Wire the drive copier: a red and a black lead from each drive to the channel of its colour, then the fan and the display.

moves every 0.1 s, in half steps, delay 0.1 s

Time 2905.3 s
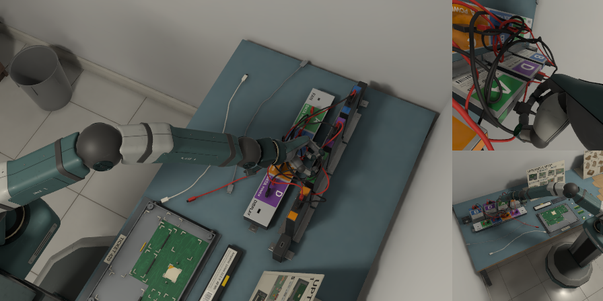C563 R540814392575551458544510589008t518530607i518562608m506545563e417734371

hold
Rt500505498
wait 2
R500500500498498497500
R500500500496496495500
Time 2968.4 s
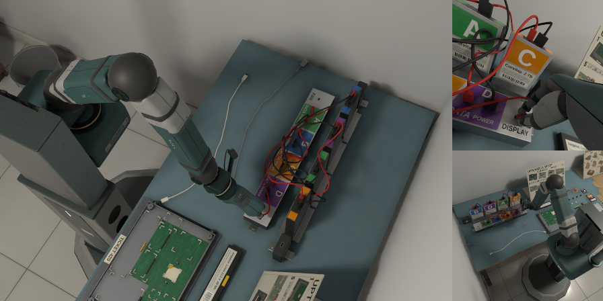C563 R497843374520597512573493432000t512535626i520550625m506545563e437712398

R500504503
R500502503
R500502500
R500500500
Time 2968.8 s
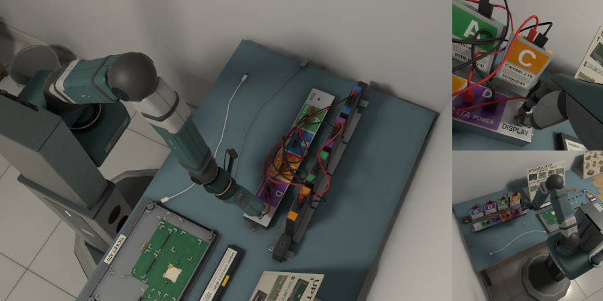C563 R497843373520597512573493432000t512535626i520550625m506545563e437711398

hold
Rt504517495i499488495
Rt504514496i499491496
Rt504513497i499492497m500499501
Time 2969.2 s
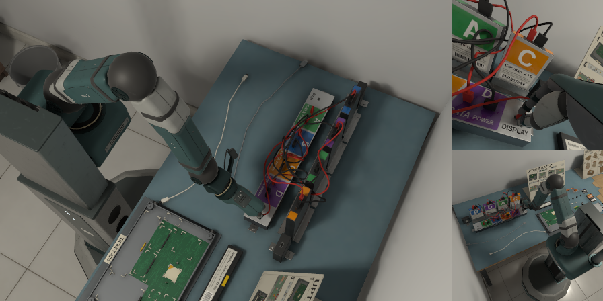C563 R497843374520597512573493432000t511534626i518550625m506545563e437711398

Rm500499502
R497500500m500499503
hold
R498500497
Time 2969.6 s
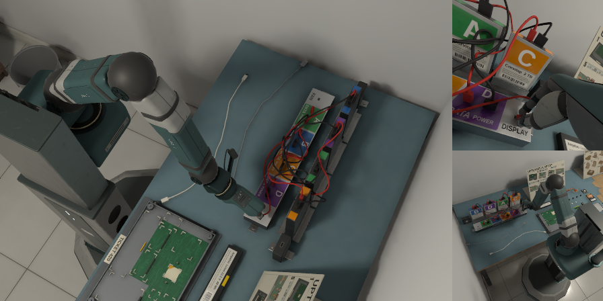C563 R497843373520597512573493432000t512534626i518550625m506544566e437711398

Rt504514496i501491497
Rt504516496i501490496m500500499
Rt504513496i500492497
Rt504513497m500500501
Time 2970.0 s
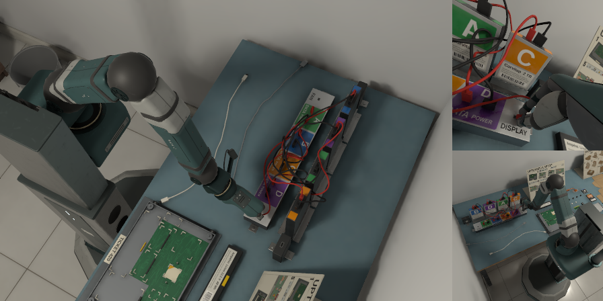C563 R496843373520597511573493432000t511534626i517551626m506544566e437711398

R499500498i501491497m500500501
hold
hold
hold
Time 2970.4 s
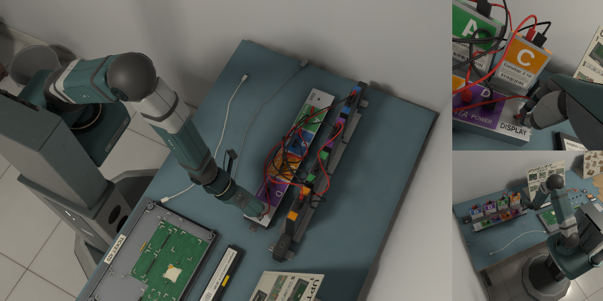C563 R496843373520597511573493432000t512534626i517551626m506544567e437711398

R500502500
R500504500
R500504500
R500506500t504514496i502490496
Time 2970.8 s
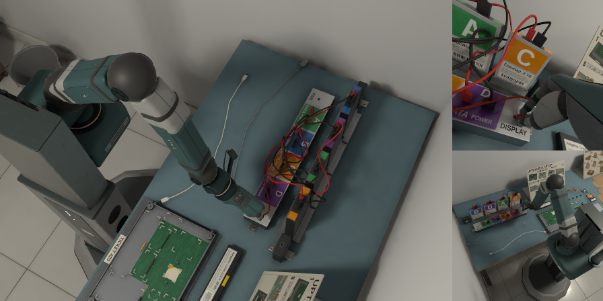C563 R496843373520597511573493432000t512534626i517551626m506544567e437711398

Rt504515496i502489496m500500499
Rt504516495i502488495m500500498
Rt504517495i502486495m500500497
Rt504518495i502485494
